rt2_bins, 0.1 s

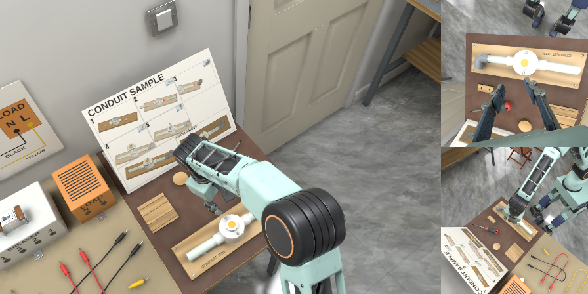R 561 66 107, 1 -23 -97, -70 70 -17, 52. Camera 109 147 1082, 54 -10 -84, -21 -98 -2

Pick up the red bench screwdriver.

0 135 128 128 114 131 150 159
